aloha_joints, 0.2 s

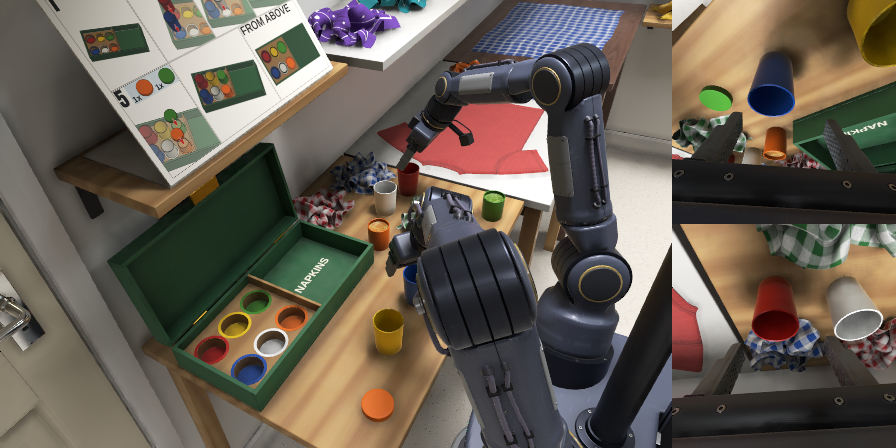R joints -20 20 -59 91 21 44 -43, 508 -446 119, 46 -4 -89, 8 100 0, 83. L joints -39 23 16 112 -36 40 33, 355 -96 119, 34 -31 -89, 68 74 0, 83. Torso joints 331. Base. Camera 94 556 802, 42 -65 -64, -87 -49 -8
[-0.682, 0.399, 0.273, 1.947, -0.626, 0.703, 0.583, 0.75, -0.357, 0.356, -1.030, 1.589, 0.373, 0.764, -0.746, 0.76, 0.331, 0.000, 0.000, 0.000]

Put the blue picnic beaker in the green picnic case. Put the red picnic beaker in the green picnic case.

[-0.703, 0.433, 0.271, 1.948, -0.651, 0.659, 0.601, 0.75, -0.293, 0.385, -0.995, 1.567, 0.415, 0.754, -0.784, 0.76, 0.331, 0.000, 0.000, 0.000]
